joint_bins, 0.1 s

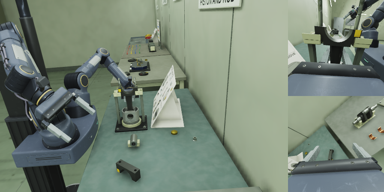R joints 57 -42 -6 136 38 42 126, 254 -397 325, 73 -18 -66, -46 -84 -29, 110. L joints 68 57 43 111 26 65 -137, 361 154 166, 0 -100 2, -100 0 0, 36. Torso joints 494. Base. Camera 472 -968 631, -2 93 -37, 100 -1 -8

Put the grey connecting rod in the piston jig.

128 128 128 128 128 128 128 255 127 128 127 127 127 128 128 106 128 128 128 128
